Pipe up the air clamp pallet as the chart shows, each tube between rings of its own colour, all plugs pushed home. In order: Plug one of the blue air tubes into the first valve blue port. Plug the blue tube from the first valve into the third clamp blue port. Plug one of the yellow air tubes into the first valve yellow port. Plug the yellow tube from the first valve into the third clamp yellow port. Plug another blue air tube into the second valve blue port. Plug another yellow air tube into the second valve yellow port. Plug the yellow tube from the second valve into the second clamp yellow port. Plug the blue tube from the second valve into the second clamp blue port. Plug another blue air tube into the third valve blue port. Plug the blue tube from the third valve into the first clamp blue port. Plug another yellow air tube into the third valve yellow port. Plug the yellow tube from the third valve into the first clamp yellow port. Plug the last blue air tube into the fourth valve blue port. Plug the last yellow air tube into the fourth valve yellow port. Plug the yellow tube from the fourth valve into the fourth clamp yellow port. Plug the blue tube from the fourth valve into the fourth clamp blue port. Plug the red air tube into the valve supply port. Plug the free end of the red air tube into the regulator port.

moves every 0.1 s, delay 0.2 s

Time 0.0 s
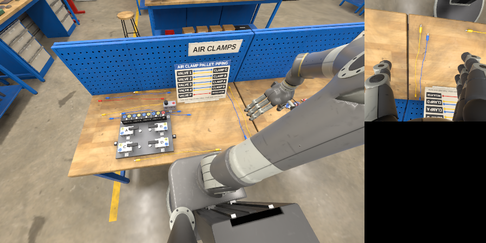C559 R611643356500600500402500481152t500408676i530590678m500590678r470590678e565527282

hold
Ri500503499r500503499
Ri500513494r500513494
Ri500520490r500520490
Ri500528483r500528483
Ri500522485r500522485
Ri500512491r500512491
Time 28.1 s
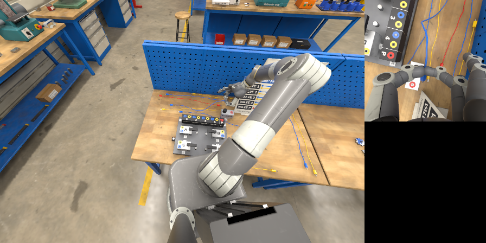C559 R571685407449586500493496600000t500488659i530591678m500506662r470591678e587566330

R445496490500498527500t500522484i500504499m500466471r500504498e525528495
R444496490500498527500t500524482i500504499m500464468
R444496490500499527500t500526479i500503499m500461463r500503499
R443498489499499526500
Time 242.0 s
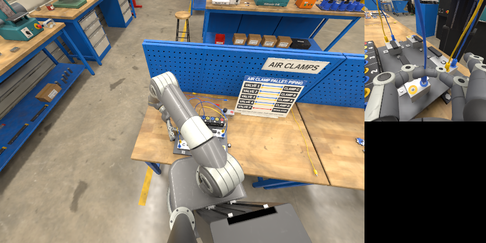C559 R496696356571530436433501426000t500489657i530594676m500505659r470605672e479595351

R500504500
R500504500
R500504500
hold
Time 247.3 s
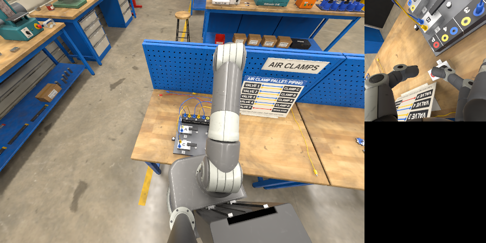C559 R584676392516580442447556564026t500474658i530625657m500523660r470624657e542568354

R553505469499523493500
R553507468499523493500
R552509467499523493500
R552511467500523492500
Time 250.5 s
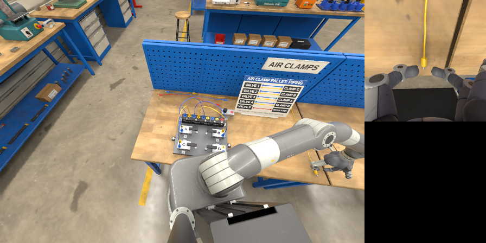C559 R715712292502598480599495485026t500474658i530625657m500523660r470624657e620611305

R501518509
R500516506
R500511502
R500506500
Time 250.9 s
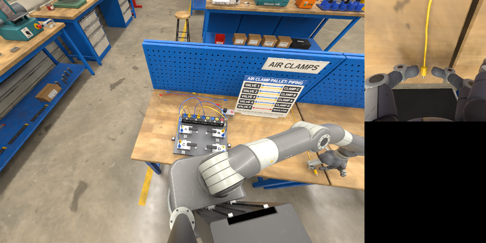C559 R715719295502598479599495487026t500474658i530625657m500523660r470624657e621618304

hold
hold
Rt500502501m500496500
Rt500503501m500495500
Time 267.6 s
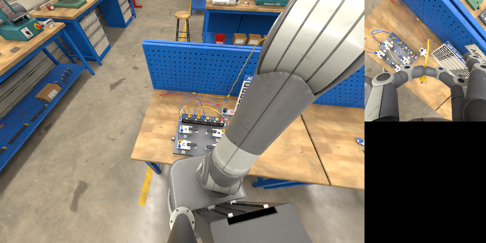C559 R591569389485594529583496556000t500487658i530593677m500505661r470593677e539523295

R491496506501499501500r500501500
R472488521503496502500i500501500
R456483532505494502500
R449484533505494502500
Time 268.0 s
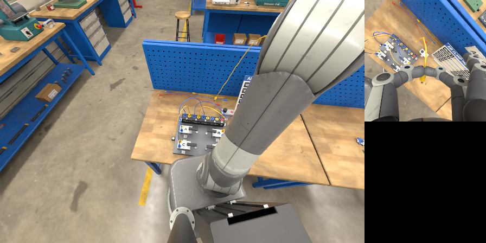C559 R586566393482593531582497558000t500487658i530594677m500505661r470594677e539524296

R447487530505494503500
R445491527505494504500m500478485
R444496524505494503500t500515490m500475481
R442500521505495503500t500517488m500471478
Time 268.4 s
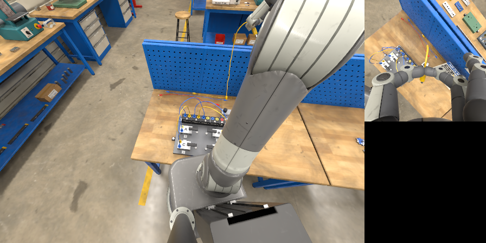C559 R562561407475590535576495565000t500487658i530594677m500505661r470595677e536524298

R440504517504495504500t500520486m500468474
R440508514504495503500t500522484m500466470
R441511513504495503500t500524482m500463466
R440512512503496503500t500525480m500462463
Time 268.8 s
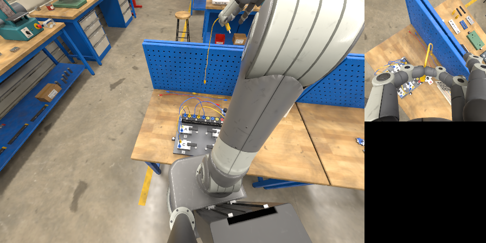C559 R536562415469587538571495571000t500488658i530594677m500505661r470595677e531523296

R440513511503497503500m500462464
R440514510503497502500
R441515509
R441517508
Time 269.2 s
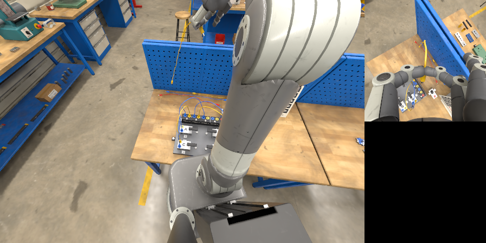C559 R509568420463584540567494574000t500488658i530594677m500505661r470594677e528523295

R441518508
R442520506
R442522505
R442523503
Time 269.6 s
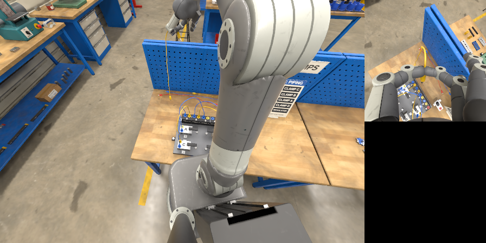C559 R482576423463584540567494574000t500488658i530594677m500505661r470594677e522524298

R442525503
R443526502e478507512
R443526501
R443526501
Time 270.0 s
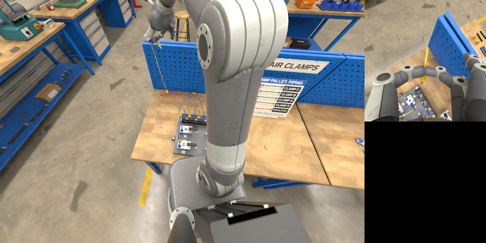C559 R457587425463584539567494574000t500488658i530594677m500505661r470594677e514527304

R443525502
R444525502
R444526502
R443526502
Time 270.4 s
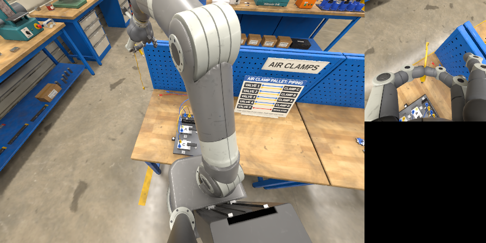C559 R431599425463584539567494574000t500488658i530594677m500505661r470594677e502533310

R444526502
R444526502
R448524502
R455520502
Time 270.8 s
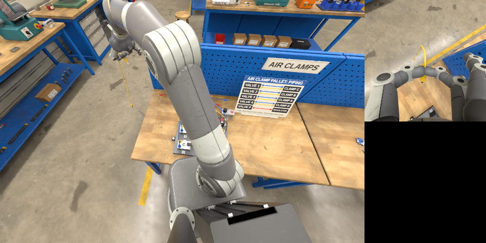C559 R406610426464584539567494574000t500488658i530594677m500505661r470594677e487543318

R465516502
R475511501
R484507501t500524481m500463465
Rt500521485i500496501m500466471r500497501
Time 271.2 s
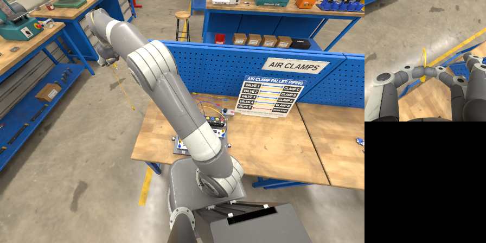C559 R389618426464584540567494574000t500488658i530594677m500505661r470594677e477554322

R500500500t500518487i500493503m500470476r500494502
Rt500515490i500492503m500474481r500494502
Rt500513492i500497501m500478485
Ri500502499r500501500
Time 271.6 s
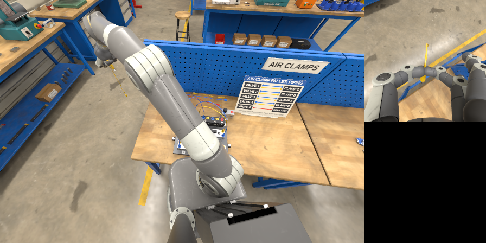C559 R387619426463584540567494574000t500488658i530588679m500505661r470590678e475555322

Ri500505498r500503499
R501500501i500506498r500504498
Rr500503498
Ri500503499r500503499
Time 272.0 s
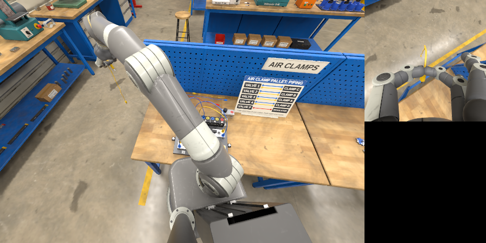C559 R387619426463584540567494574000t500487659i530591678m500505662r470591678e476555322

hold
hold
R509497499
R519494498
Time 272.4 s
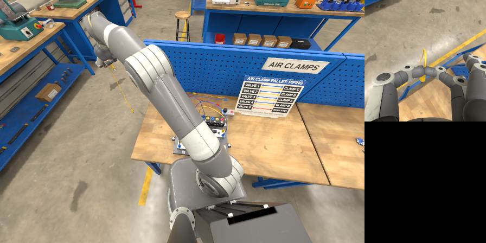C559 R387619426463584540567494574000t500487659i530594677m500505662r470594677e476555323

R531491496
R539488495
R548486494t500514490m500477482
R556484493t500517488i500501499m500473479
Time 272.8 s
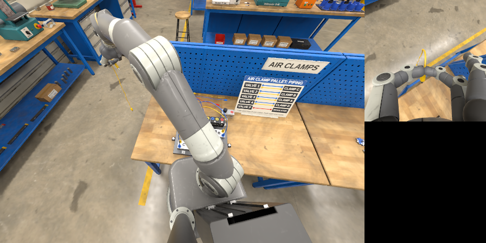C559 R399616425463584540567494574000t500487659i530594677m500505662r470594677e484546318

R561484492t500519486m500470475
R562486493t500521484m500467471
R561489494t500523482m500464467
R561492495t500525480m500462463
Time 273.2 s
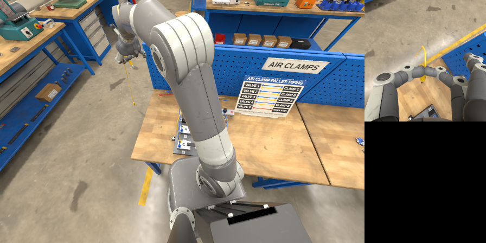C559 R425609422463583541567494574000t500488659i530594676m500505662r470594677e500533310

R563496495
R563499496
R562502497
R562505498
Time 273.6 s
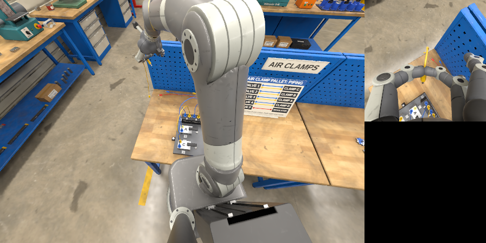C559 R453607420463583541567494574000t500488659i530595676m500505661r470594677e514526302

R562509498498498499500
R562513498498496498500
R561518499498493498500
R559521500497491497500
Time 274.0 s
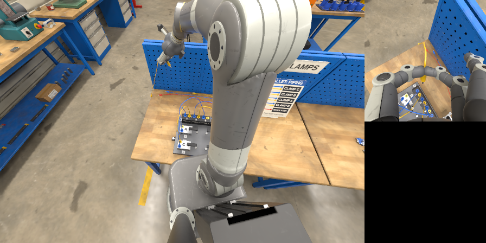C559 R481611419463584538564494576000t500488659i530595676m500505661r470594677e522524299

R558525500497489497500
R556527500497488496500
R554530499497488496500
R553533499497487495500
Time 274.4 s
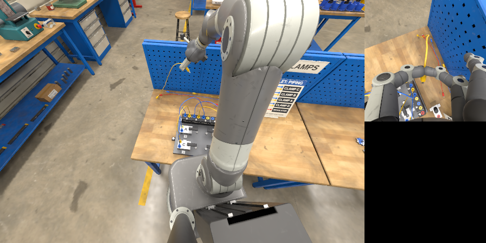C559 R506621418461587529551494586000t500488659i530595676m500505661r470594677e528526306

R553535499497486495500
R551536499497487495500
R550537499498487495500
R549538498498487495500
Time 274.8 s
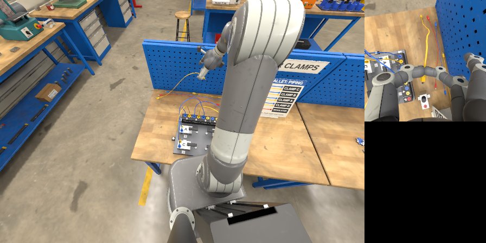C559 R530637418462591517532496595000t500488659i530595676m500505661r470594677e534533319

R548539498498487495500
R546540498499487495500
R545542497499488496500
R544543496500489496500
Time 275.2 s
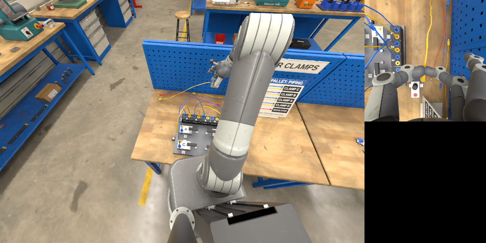C559 R551654417466594507511497599000t500488659i530595676m500505661r470594677e544542331

R543545495500490497500
R540543494500492498500
R530537491500495500500e518521513
R518529486501497503500
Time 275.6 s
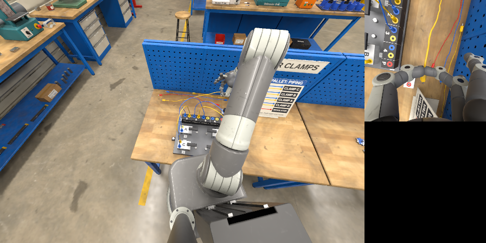C559 R570674415469595501496497600000t500488659i530595676m500505661r470594677e554554340

R504518481500497511500t500524481i500499501m500463465
R493510478499497519500t500521484i500495502m500466471r500497501
R485503478499497526500t500519487i500492503m500470476r500494502
R477498477498496531500t500517488i500495502m500473479r500496502
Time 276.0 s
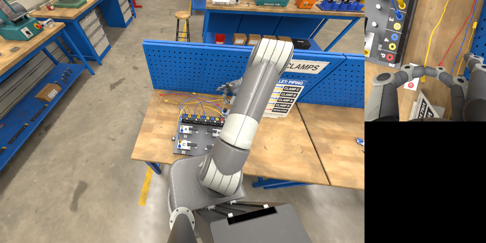C559 R573683407454589499491497600000t500488659i530593677m500505661r470594677e565561342

R474496478498495532500t500519487i500501500m500470476r500499500
R473498478498496533500t500518487i500505498m500471477r500504498
R472501478498496533500i500508497m500472478r500507497
R470504477498496532500t500516489i500509496m500475481r500509496
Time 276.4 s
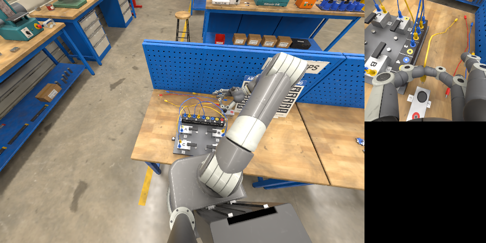C559 R562682397419558492486494599000t500487659i530591678m500505662r470591678e582573340

R468507477498496526500t500513491i500510495m500478484r500510495
R469509478499497518500t500511493i500510495m500481487r500509495
R474508482499499510500t500509494i500509495m500485490r500509495
R482507488i500508495r500508495
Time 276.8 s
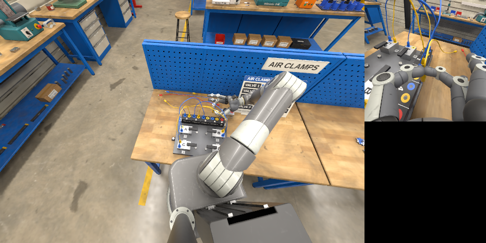C559 R548684386404524487484490598000t500487659i530602673m500505662r470602673e592589339

R492504493i500506496m500484489r500506496
R498501498t500511493i500502499r500503499
Ri500497502m500483488r500498502
Rt500512493i500494504m500482488r500494504
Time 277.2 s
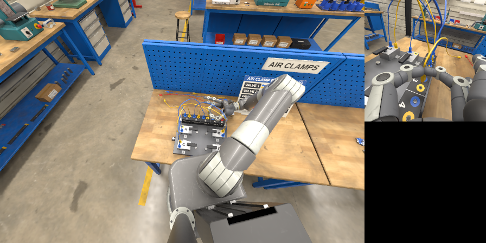C559 R544686383403521487484490598000t500486659i530610668m500505662r470610668e593590340

Rt500512492i500493504m500481487r500496503
Ri500494503r500496502
Rt500513492i500495503m500480486r500497502
R499499499t500513491i500495502r500498501
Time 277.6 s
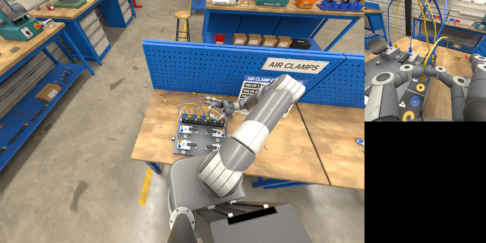C559 R544686383403521487484490598000t500486659i530603672m500505662r470606671e593590340

Rt500514491i500496502m500479485r500497502
Ri500496502m500478484
Ri500497502r500497501
hold
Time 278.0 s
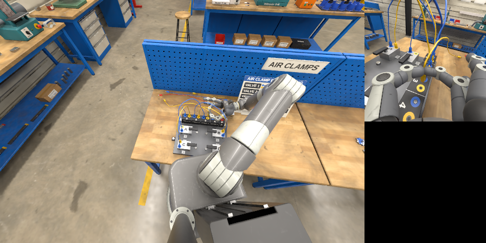C559 R543686383403521487484490598000t500487659i530598675m500505662r470602673e593589340

R501502500499499501500i500498501r500498501
R504504501498499502500r500496502
R506506502497500502500
R506508501496500502500
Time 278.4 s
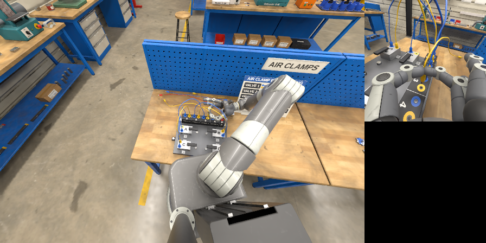C559 R544687383403520485484491598000t500487659i530595676m500505662r470599675e593592340

R503508501497500502500
R499507500r500498500
R497506500
R496505499r500499500e497503504
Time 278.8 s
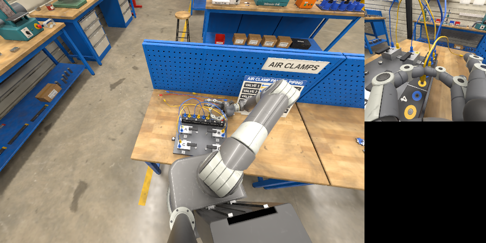C559 R546690383403517485484495599000t500487659i530595676m500505662r470596676e594597341

R496505499e497503504
R498505500e498502502
R500504500m500479485
R501504500t500512493i500502499m500482488r500502499
